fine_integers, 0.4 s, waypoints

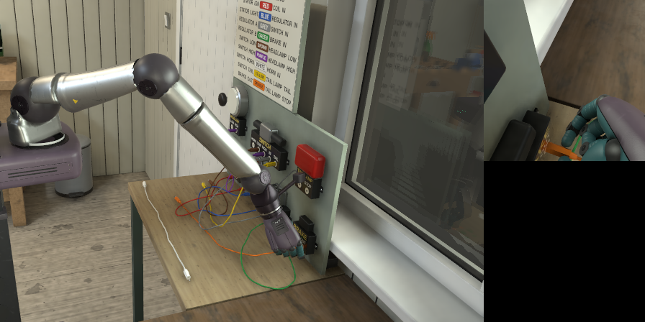R 615 -404 48, 52 24 -82, -11 -93 -34, 4, tips 14 33 107, 18 58 110, 7 45 63, -10 43 56, -22 42 51. Base. Camera -87 -1220 742, 49 78 -39, 86 -50 7
61456,-40441,4762,-27217,2892,-7453,391,1436,3288,10748,1815,5828,10978,659,4530,6263,-1030,4327,5580,-2212,4160,5078,0,0,0

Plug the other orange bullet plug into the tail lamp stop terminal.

57424,-39758,10067,-28063,973,-7346,1110,1755,2840,10639,1741,6426,10746,660,4314,7391,-1014,4085,6380,-2147,3926,5868,-30,4,-10
